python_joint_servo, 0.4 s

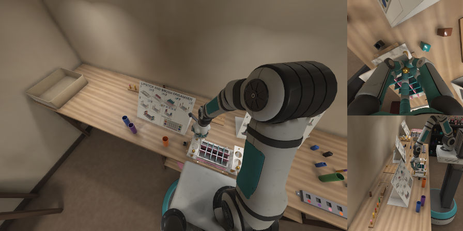R joints -29 26 129 0 24 111, 406 190 909, 1 0 -100, 13 -99 0, 10, tips 0 -10 146, 12 -3 144, 8 12 146, -8 12 145, -12 -3 145. Torso joints 743. Base. Camera 5 213 1677, 52 20 -83, 36 -93 0
arm.servo_j([-0.501, 0.448, 2.259, -0.004, 0.427, 1.945])
arm.gripper.move(0.010)
arm.move_thumb(0.000, -0.010, 0.146)
arm.move_index(0.012, -0.003, 0.144)
arm.move_middle(0.008, 0.012, 0.146)
arm.move_ring(-0.008, 0.012, 0.145)
arm.move_little(-0.012, -0.003, 0.145)
torso.move(0.743)
base.move(0.000, 0.000, 0.000)

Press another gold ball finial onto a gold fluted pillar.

arm.servo_j([-0.501, 0.466, 2.257, -0.001, 0.416, 1.942])
arm.gripper.move(0.027)
arm.move_thumb(0.000, 0.017, 0.125)
arm.move_index(-0.021, 0.007, 0.116)
arm.move_middle(-0.014, -0.020, 0.113)
arm.move_ring(0.014, -0.020, 0.114)
arm.move_little(0.022, 0.008, 0.115)
torso.move(0.741)
